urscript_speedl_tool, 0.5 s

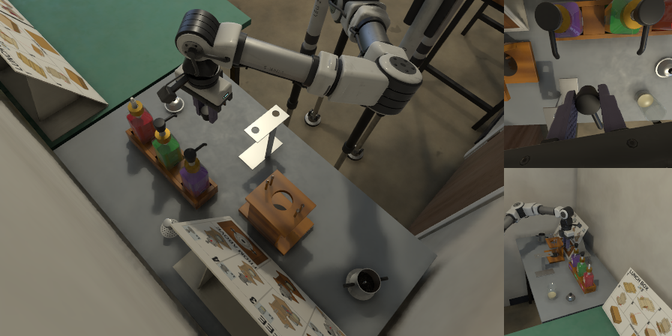R -64 655 463, 1 100 0, -82 1 58, 26. Base. Camera 899, 5 89 45, 100 -6 0

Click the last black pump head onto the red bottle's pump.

speedl(in_tool([0.079, 0.263, -0.021, 0.00, 0.00, 0.50]), a=5)
rq_move(255)
set_base([0.000, 0.000, 0.000])
